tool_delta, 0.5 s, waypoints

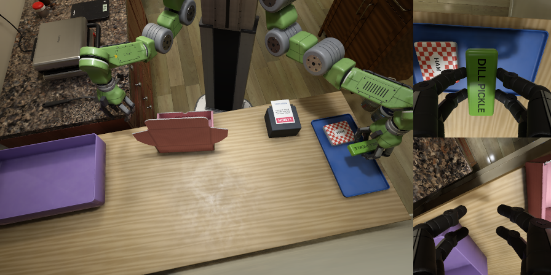R -372 754 473, -4 99 -14, 97 0 -25, 43, tips 19 -29 147, 18 30 147, -18 30 147, -18 -30 146. L 543 782 326, 0 100 0, 21 0 -98, 37, tips 18 25 146, 18 -28 146, -18 -27 146, -18 26 147. Base. Camera 897, -4 90 43, 100 4 0

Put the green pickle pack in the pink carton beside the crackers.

R500499500500500500499t500500500i500500500m500500500r500500500 L306462493478493440486t500491497i500514496m500514497r500488497 B500500500
